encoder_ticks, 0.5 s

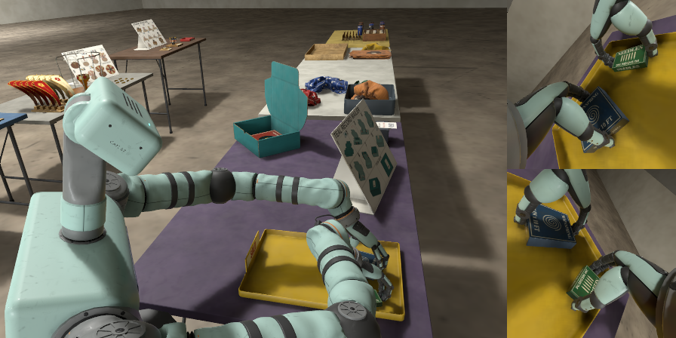R joints 92 28 -77 79 74 -98 121, 628 -15 19, 0 0 -100, 96 -27 0, 61, tips 12 3 105, 18 76 106, 4 77 105. L joints 83 36 -59 57 103 -62 -4, 692 84 19, 0 0 -100, -61 79 0, 72, tips 13 4 104, 17 -81 105, 3 -81 105. Torso joints 153. Base. Camera 163 -601 698, 31 85 -43, 93 -37 -6
3092,2368,1171,2950,2893,936,3426,61,12,3,105,18,76,106,4,77,105,2988,2455,1378,2696,3214,1343,1998,72,13,4,104,17,-81,105,3,-81,105,153,0,0,2048

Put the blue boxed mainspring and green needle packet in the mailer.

3092,2368,1171,2950,2893,936,3426,39,15,43,96,17,54,104,3,62,104,2988,2455,1378,2696,3215,1342,1999,54,16,-44,97,17,-50,104,3,-65,103,153,0,0,2048
